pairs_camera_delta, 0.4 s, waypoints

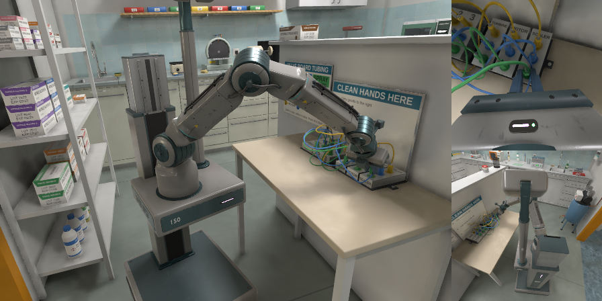R 491 62 915, 51 53 68, 67 26 -70, 16. Base. Camera 1193, -5 -93 -37

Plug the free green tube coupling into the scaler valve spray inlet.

position x=+1 y=+20 z=+8 rotation rx=+0.0 ry=+0.0 rz=+0.2 grip=-16 | base forward=+0 left=+0 turn_left=+0.0
